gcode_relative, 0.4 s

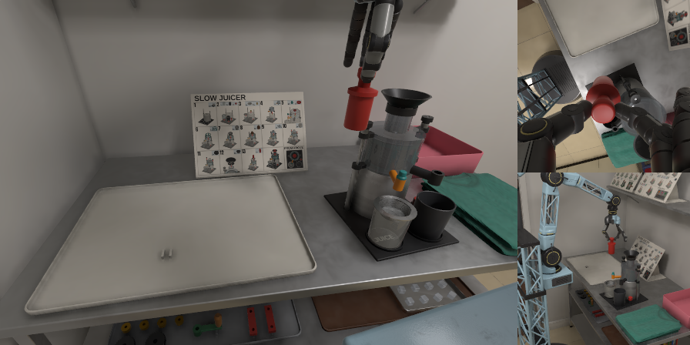R 543 -21 422, 0 1 -100, 87 -50 -1, 27, tips 0 -27 175, 30 105 172, 0 23 178, -30 95 176. Camera 83 333 500, 83 -24 -51, -28 -96 1

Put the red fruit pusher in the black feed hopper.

G91 G1 X23.1 Y-70.8 Z53.7 A0.0 B0.0 C0.0 S11.6
